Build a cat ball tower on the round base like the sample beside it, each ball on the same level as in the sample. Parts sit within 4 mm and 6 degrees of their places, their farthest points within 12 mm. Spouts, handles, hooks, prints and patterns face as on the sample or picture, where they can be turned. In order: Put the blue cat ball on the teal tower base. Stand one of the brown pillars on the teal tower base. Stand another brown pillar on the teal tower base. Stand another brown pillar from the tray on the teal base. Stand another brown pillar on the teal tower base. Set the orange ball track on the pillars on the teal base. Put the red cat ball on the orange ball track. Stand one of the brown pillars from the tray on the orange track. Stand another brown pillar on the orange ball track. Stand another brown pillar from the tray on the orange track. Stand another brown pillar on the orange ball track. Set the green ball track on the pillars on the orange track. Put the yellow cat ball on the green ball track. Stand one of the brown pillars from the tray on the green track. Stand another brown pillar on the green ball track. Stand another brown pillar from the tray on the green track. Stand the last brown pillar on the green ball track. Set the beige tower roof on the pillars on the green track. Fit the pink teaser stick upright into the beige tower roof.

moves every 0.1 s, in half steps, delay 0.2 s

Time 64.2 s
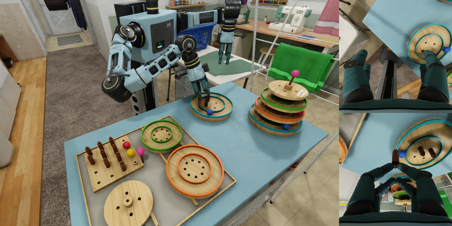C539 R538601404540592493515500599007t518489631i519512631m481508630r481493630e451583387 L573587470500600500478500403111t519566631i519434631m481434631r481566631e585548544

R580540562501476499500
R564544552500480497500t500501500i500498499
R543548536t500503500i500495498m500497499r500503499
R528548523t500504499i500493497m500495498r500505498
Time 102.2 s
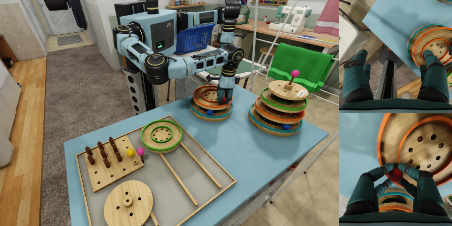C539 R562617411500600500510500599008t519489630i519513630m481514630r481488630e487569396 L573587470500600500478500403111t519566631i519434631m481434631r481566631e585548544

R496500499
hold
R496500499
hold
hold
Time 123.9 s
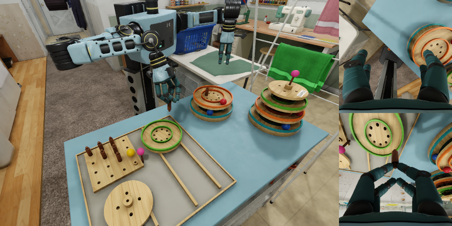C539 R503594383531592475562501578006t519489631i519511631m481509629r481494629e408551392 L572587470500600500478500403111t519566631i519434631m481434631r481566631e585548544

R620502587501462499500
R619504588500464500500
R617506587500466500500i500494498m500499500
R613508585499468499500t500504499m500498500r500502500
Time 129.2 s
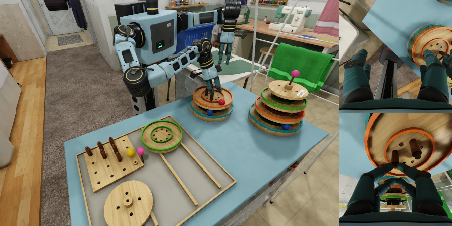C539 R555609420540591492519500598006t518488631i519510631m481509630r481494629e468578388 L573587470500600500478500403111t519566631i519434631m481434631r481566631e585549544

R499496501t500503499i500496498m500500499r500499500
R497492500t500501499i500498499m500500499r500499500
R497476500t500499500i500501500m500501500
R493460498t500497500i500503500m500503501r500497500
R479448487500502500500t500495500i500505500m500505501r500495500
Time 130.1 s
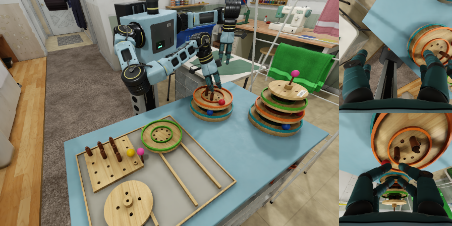C539 R552602418540591492520500598015t518484631i519515631m481513630r481489630e466575387 L573587470500600500478500403111t519566631i519434631m481434631r481566631e585549544

R388490416500530503500
R385498413500534503500
R385500413501536501500m500501500
R385504413501538501500
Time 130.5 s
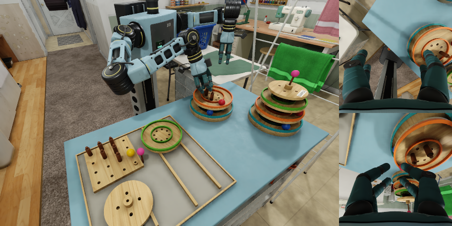C539 R537598406539591487532500595021t518482631i519518631m481517631r481482631e450571383 L573587470500600500478500403111t519566631i519434631m481434631r481566631e585548544

R385504413500538500500
R384504415499538501500
R384504415499540501500
R384504415500540503500
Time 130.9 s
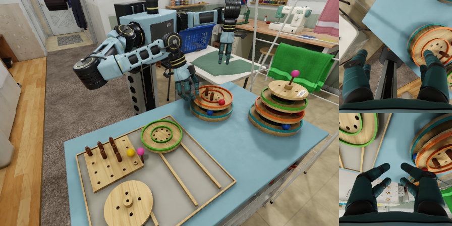C539 R519598391536591480551499586021t518481631i519519631m481518631r481482631e427564384 L572587470500600500478500403111t519566631i519434631m481434631r481566631e585548544

R384504415500540503500
R384504415499540501500
R384502415499540501500e431438567
R385502416500540500500
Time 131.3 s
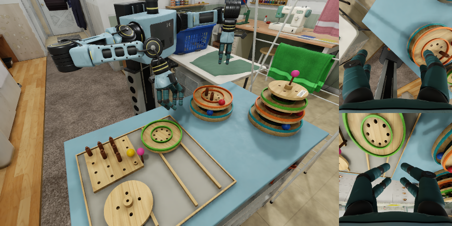C539 R500599377530591473568500573021t518481631i519519631m481518631r481482631e407551392 L572587470500600500478500403111t519566631i519434631m481434631r481566631e585548544

R385504416500540500500
R385510416500540500500
R385514416499538501500
R387524418499536501500
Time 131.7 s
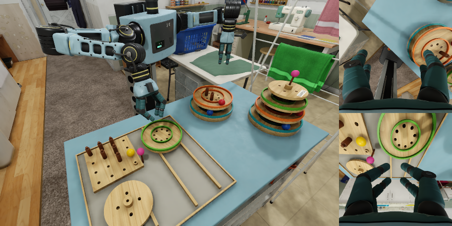C539 R482600362523591467583499556021t518481631i519519631m481518631r481482631e396541404 L572587470500600500478500403111t519566631i519434631m481434631r481566631e585548544

R391532422499534501500
R401546429499530501500
R415558441499526501500
R437568455499522501500
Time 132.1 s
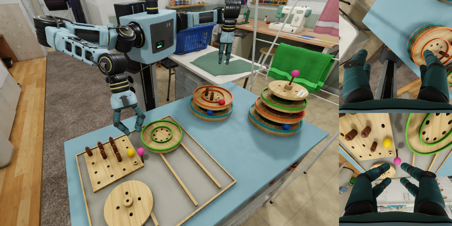C539 R463603348516591463593499538021t518481631i519519631m481518631r481482631e392536410 L572587470500600500478500403111t519566631i519434631m481434631r481566631e585548544

R458572471499516501500
R478568485
R489558494
R496544501500502500500
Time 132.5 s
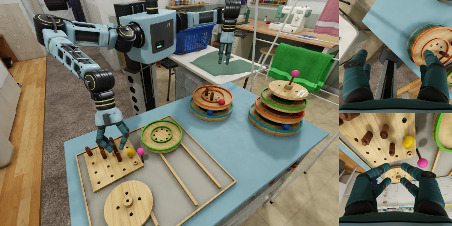C539 R451614339511591461597499525021t518481631i519519631m481518631r481482631e393536410 L572587470500600500478500403111t519566631i519434631m481434631r481566631e585548544

R497530503
R499516504
hold
hold
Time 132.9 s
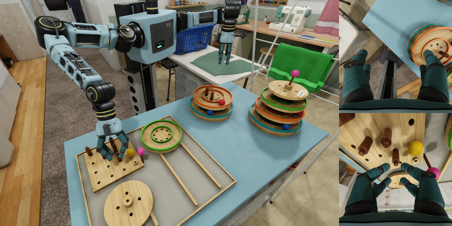C539 R450622338510591460597500523021t518481631i519519631m481518631r481482631e394538407 L572587470500600500478500403111t519566631i519434631m481434631r481566631e585548544

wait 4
R503498503
hold
hold
hold
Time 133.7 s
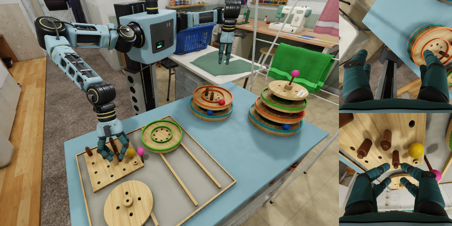C539 R450623338510591460597500523021t518481631i519519631m481518631r481482631e394538407 L572587470500600500478500403111t519566631i519434631m481434631r481566631e585548544

hold
Rt500505500i500495500m500496500r500504500
hold
Rt500505500i500495500
Rt500504500i500495500m500496500r500504500
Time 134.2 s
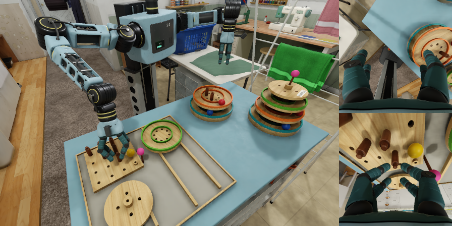C539 R450623338510591460597500523017t518484631i519517631m481517631r481483631e394538406 L572587470500600500478500403111t519566631i519434631m481434631r481566631e585548544

Rt500501500i500499500m500499500r500500501
Rt500506497i500490496m500491497r500509497
Rt500513494i500481491m500482492r500518492
Rt500514494i500479490m500480491r500520490
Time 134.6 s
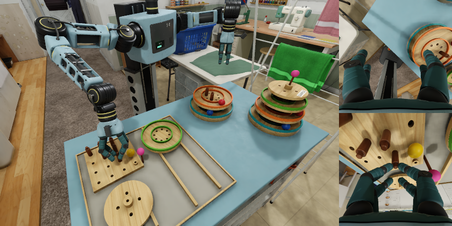C539 R450623338510591460597500523009t518488631i519513631m481513631r481487631e394538406 L572587470500600500478500403111t519566631i519434631m481434631r481566631e585548544

R499490501t500513494i500480490m500484492r500516492e499504501
R499476501t500512495m500487493r500513493e493504507
R501454504t500511495i500482491m500489494r500512494
R504432507500496500500t500510496i500483492m500490495r500511495
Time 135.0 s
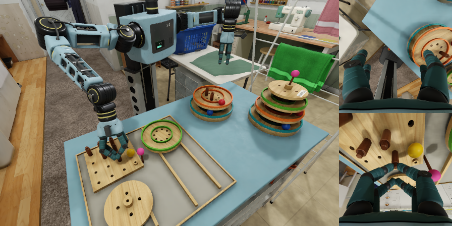C539 R450623338510591460597500523004t518490630i519510630m481505628r481494628e394538407 L572587470500600500478500403111t519566631i519434631m481434631r481566631e585548544

R514410514500492500500i500484492r500510495
R529394525500486500500m500491495
R550392540500480500500t500509496i500485493m500491496r500509495
R573404558500476500500m500492496
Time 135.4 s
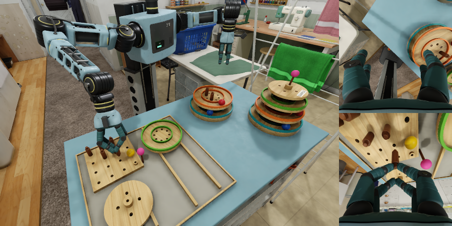C539 R451612339511591461597500525004t518490630i519510630m481506628r481494628e392537410 L572587470500600500478500403111t519566631i519434631m481434631r481566631e585548544

R591424571500474500500i500486494r500508496
R603446581500472500500
R609464587500470500500t500509497
R613478591500470500500
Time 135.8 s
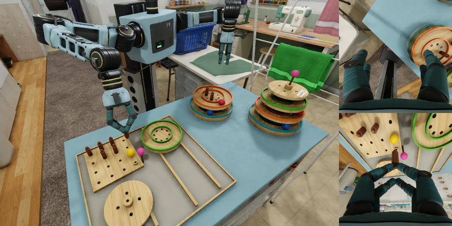C539 R463597348515591462593500537004t518490630i519510630m481506628r481494628e391535412 L572587470500600500478500403111t519566631i519434631m481434631r481566631e585548544

R614484592500468500500
R614486595501468499500t501508497i500487494m500493497r500507497
R612486595501466499500t501507497i500488495m500495498r500506498
R612486595501466499500t500506497i500489495m500496498r500504498
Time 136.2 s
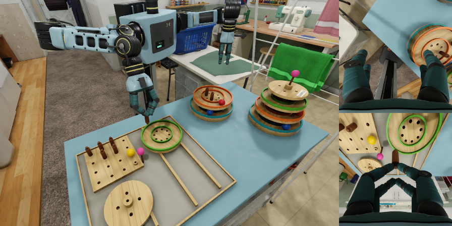C539 R481593362521591465585501552004t518490630i519510630m481506628r481494628e395539405 L572587470500600500478500403111t519566631i519434631m481434631r481566631e585548544

R610484597501466499500t500505498i500490496m500497499
R610484597500466497500i500491497r500503499
R610484597500466497500i500491496e628592434
R609486598499466499500i500490496r500504498
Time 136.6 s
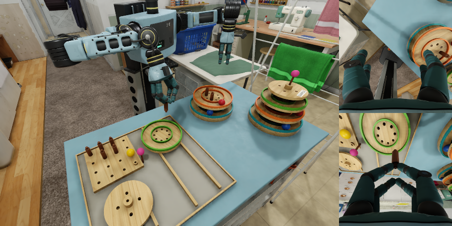C539 R499591378527592470574500568005t519490630i519510630m481506628r481494628e407549393 L572587470500600500478500403111t519566631i519434631m481434631r481566631e585548544

R609484598500466500500r500504498
R607484599500466500500
R606484601500466500500
R606486604499466499500t500505498i500491496m500497499r500503499
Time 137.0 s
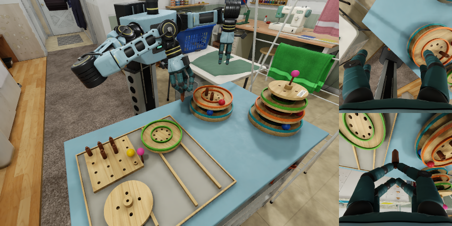C539 R517588393532591476560500580005t519490630i519511631m481507629r481494629e429564383 L572587470500600500478500403111t519566631i519434631m481434631r481566631e585549544

R606486604500468497500e637498509
R604486602500468497500e628484518
R603488601501470499500
R600496601501470499500i500492497m500498499r500503499
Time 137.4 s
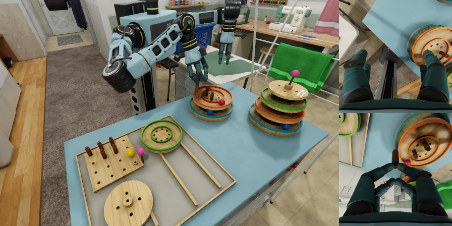C539 R535586410536591482544500590005t519490630i519511630m481507629r481493629e454569382 L573587470500600500478500403111t519566631i519434631m481434631r481566631e585549544

R595510598501474499500
R586530589501476499500r500502499
R571548573500478497500
R550562555500482497500
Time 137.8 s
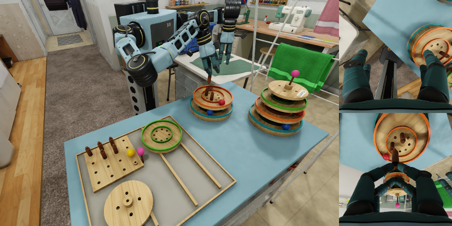C539 R552586426538592488529500596005t519490630i519511631m481507629r481493629e474566388 L573587470500600500478500403111t519566631i519434631m481434631r481566631e585548544

R532568536500486497500
R515564519
R506554509
R501540501
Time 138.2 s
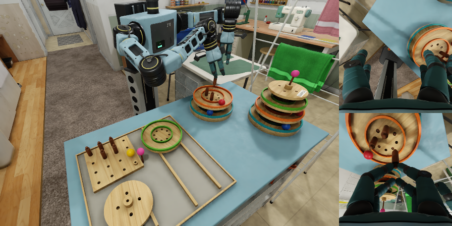C539 R560596435540591491520501598005t519490630i519511631m481507629r481493629e483569393 L573587470500600500478500403111t519566631i519434631m481434631r481566631e585548544

R499526501
hold
hold
hold
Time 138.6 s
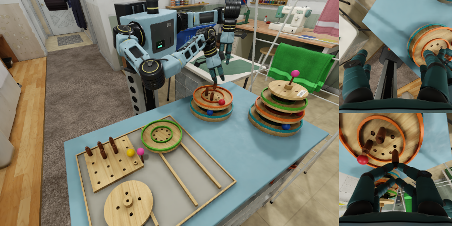C539 R561602435540591492519500598005t519490630i519511631m481507629r481493629e482573394 L573587470500600500478500403111t519566631i519434631m481434631r481566631e585548544

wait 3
R496500499
hold
hold
Rt500504499i501492497
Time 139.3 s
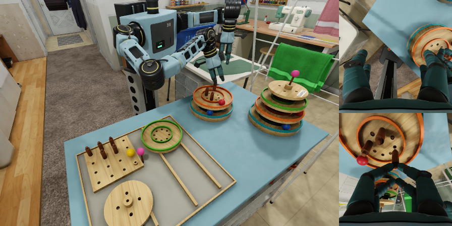C539 R561603435540591492519500598005t519490630i519511631m481507629r481493629e482573394 L573587470500600500478500403111t519566631i519434631m481434631r481566631e585548544

Ri501492497
Ri501492497
Ri501492497
R497504500t500504498i501494497m500499499r500501499
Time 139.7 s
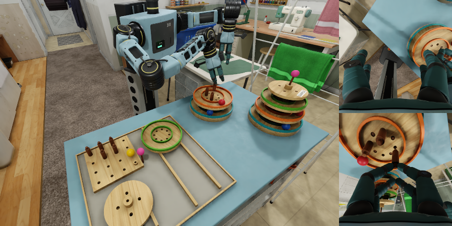C539 R561603435540591492519500598005t519489631i519510631m481507629r481493629e481573394 L573587470500600500478500403111t519566631i519434631m481434631r481566631e585548544

R497512500t500503499i501495498m500501500r500500499
R497518500i502495498r500499500
R497520500t500504498i502493497m500499499r500501499
R499518499t500506498i502491497m500496499r500504499
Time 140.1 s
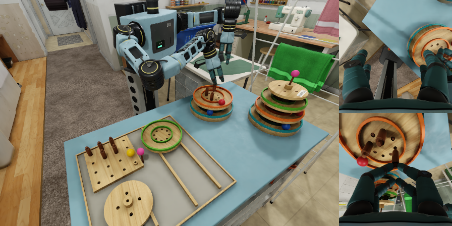C539 R561604435540591492519500598005t519489631i519511631m481507629r481493629e481574394 L573587470500600500478500403111t519566631i519434631m481434631r481566631e585548544

R500520500i502491496m500496498
R501522499t500507497i502489495m500494498r500506498
R503526500t500506497i502489495m500495498r500505498
R503526500t500505498i502491497m500497499r500503499
